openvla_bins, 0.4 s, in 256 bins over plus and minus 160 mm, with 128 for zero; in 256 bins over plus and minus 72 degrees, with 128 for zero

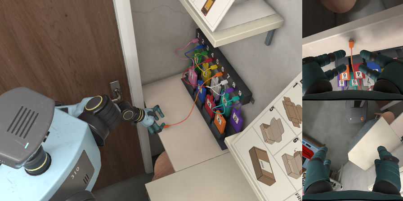R -87 311 619, 6 60 80, 49 -72 50, 112, tips 19 -66 131, 19 66 131, -19 66 131, -19 -66 131. L 54 103 1409, 74 27 61, -8 -87 48, 26, tips 19 21 110, 19 -21 109, -19 -21 109, -19 21 109. Base. Camera 1240, -6 -60 -80

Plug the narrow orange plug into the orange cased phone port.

128 128 128 128 128 128 255 128 128 128 128 128 128 128 128 128 128 128 128 127 127 138 129 114 160 61 128 128 128 128 128 128 128 128 128 128 128 128 128 128 128
